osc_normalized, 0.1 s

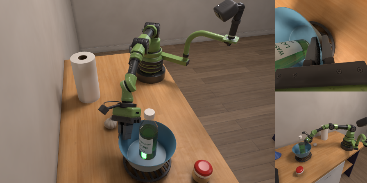R 530 188 108, 57 28 -77, 0 -94 -34, 8. Camera 932 488 707, -67 -41 -62, -53 85 0

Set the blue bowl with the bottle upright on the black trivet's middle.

[0.001, 0.006, -0.047, 0.000, 0.000, 0.000, 1.00]
